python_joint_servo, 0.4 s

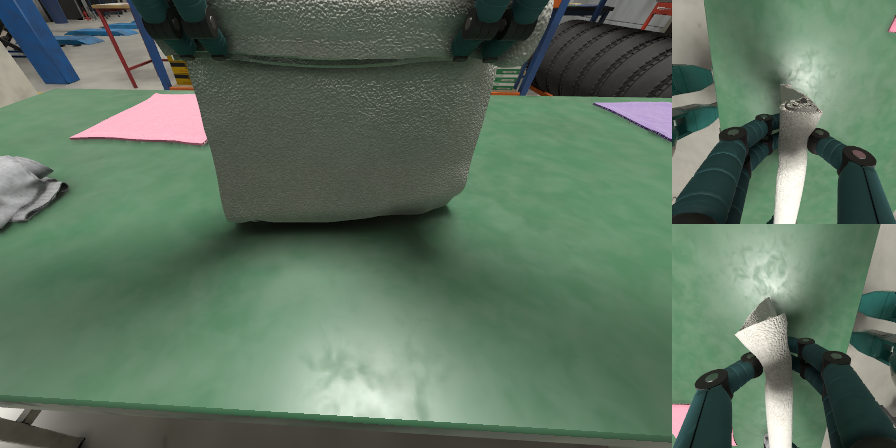R joints 127 54 -111 109 -63 63 66, 416 -101 1011, 0 3 -100, -100 -2 0, 10, tips 0 -21 145, 12 5 147, -12 7 146. L joints 113 56 -93 109 -72 75 72, 416 97 1011, 0 -3 -100, 100 0 0, 8, tips 0 23 145, 12 -2 145, -12 -2 146. Torso joints 478. Base. Head 0 43. Camera 191 0 1037, 73 0 -68, 0 -100 0
right.servo_j([2.214, 0.944, -1.932, 1.908, -1.095, 1.095, 1.151])
right.gripper.move(0.010)
right.move_thumb(0.000, -0.021, 0.145)
right.move_index(0.012, 0.005, 0.147)
right.move_middle(-0.012, 0.007, 0.146)
left.servo_j([1.975, 0.972, -1.615, 1.902, -1.253, 1.305, 1.265])
left.gripper.move(0.008)
left.move_thumb(0.000, 0.023, 0.145)
left.move_index(0.012, -0.002, 0.145)
left.move_middle(-0.012, -0.002, 0.146)
torso.move(0.478)
base.move(0.000, 0.000, 0.000)
head.move(0.000, 0.749)

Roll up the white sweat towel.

right.servo_j([2.158, 0.897, -1.941, 1.811, -1.122, 1.081, 1.110])
right.gripper.move(0.000)
right.move_thumb(0.000, 0.003, 0.135)
right.move_index(0.012, -0.013, 0.137)
right.move_middle(-0.012, -0.010, 0.138)
left.servo_j([1.946, 0.932, -1.648, 1.809, -1.283, 1.274, 1.198])
left.gripper.move(0.000)
left.move_thumb(0.000, -0.001, 0.135)
left.move_index(0.012, 0.014, 0.137)
left.move_middle(-0.012, 0.016, 0.137)
